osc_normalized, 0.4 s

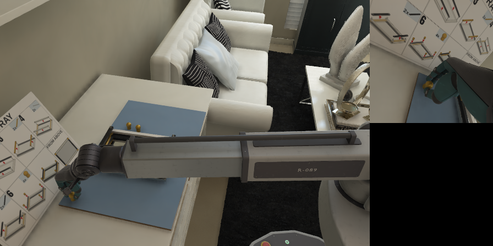R 879 210 40, 0 1 -100, 98 -21 -1, 16, tips 15 32 122, 24 62 123, 7 62 123, -8 29 70, -17 31 62. Base. Camera 365 696 839, 22 -75 -63, -96 -29 2

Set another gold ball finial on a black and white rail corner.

[0.002, -0.109, 0.362, 0.000, 0.000, 0.000, 1.00, 0.000, 0.009, -0.002, 0.001, -0.008, 0.000, 0.000, 0.000, 0.000, 0.001, 0.001, -0.010, 0.001, -0.002, -0.010, 0.000, 0.000, 0.000]
